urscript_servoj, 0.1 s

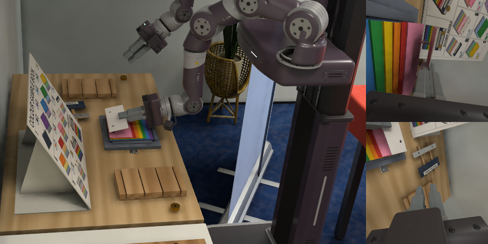R joints -5 15 57 102 0 -41 -85, 492 -153 200, 73 6 -68, 68 -3 73, 13. L joints -37 78 37 67 36 -79 -89, 528 0 61, 97 -1 -22, 22 -1 97, 1. Torso joints 825. Base. Camera 770 1662 996, -22 -84 -49, -97 21 9
servoj([-0.0865, 0.2624, 0.9928, 1.7728, 0.0036, -0.7095, -1.4852]) # right
rq_move(220) # right
servoj([-0.6422, 1.3572, 0.6454, 1.1699, 0.6317, -1.3725, -1.5575]) # left
rq_move(253) # left
set_torso([0.825])
set_base([0.000, 0.000, 0.0000])

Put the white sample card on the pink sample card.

servoj([-0.6485, 1.3574, 0.6490, 1.1720, 0.6364, -1.3762, -1.5541]) # left
rq_move(255) # left
set_base([0.000, 0.000, 0.0001])
